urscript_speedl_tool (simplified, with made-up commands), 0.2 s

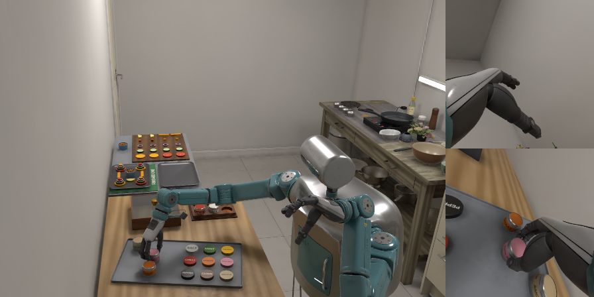R -241 1021 1389, 0 100 0, -57 0 -82, 44, tips 15 19 124, 24 78 125, 6 77 125. L 195 591 930, -76 46 -47, 38 89 27, 96, tips 15 12 123, 21 -106 124, 4 -106 125. Base. Camera 1059, 1 38 92, 100 -3 0

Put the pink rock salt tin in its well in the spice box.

right: speedl(in_tool([0.001, -0.002, -0.014, 0.00, 0.00, 0.00]), a=5)
right: rq_move(181)
right: set_thumb([0.001, 0.011, -0.002])
right: set_index([-0.002, -0.019, -0.003])
right: set_middle([0.001, -0.018, -0.002])
left: speedl(in_tool([0.000, 0.000, 0.000, 0.00, 0.00, 0.00]), a=5)
left: rq_move(0)
left: set_thumb([0.000, 0.000, 0.000])
left: set_index([0.000, 0.000, 0.000])
left: set_middle([0.000, 0.000, 0.000])
set_base([0.000, 0.000, 0.00])
